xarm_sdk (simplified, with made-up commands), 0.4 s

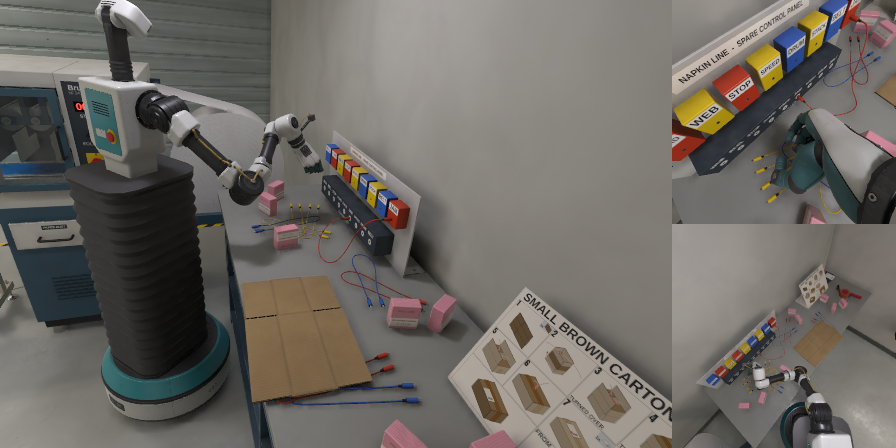R 469 -460 238, 60 21 -77, -17 -91 -37, 13, tips 17 27 107, 17 67 107, 7 43 74, -10 40 66, -21 39 59. Base. Camera -793 -1217 764, 79 39 -47, 49 -87 9
arm.set_servo_cartesian([468.6, -459.7, 238.2, -154.1, -30.7, -24.5])
arm.set_gripper_position(114)
arm.move_thumb(17.3, 27.1, 106.5)
arm.move_index(17.3, 66.9, 107.5)
arm.move_middle(6.6, 43.2, 73.6)
arm.move_ring(-9.9, 39.9, 66.0)
arm.move_little(-21.3, 39.2, 59.4)
base.move(0.0, 0.0, 0.0)

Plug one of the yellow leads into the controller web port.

arm.set_servo_cartesian([467.1, -460.1, 238.7, -154.1, -30.8, -24.5])
arm.move_thumb(17.1, 26.7, 106.6)
arm.move_index(17.1, 66.6, 107.4)
arm.move_middle(6.6, 43.2, 73.8)
arm.move_ring(-9.8, 39.9, 65.9)
arm.move_little(-20.9, 39.4, 59.5)
base.move(39.4, 46.7, 0.0)
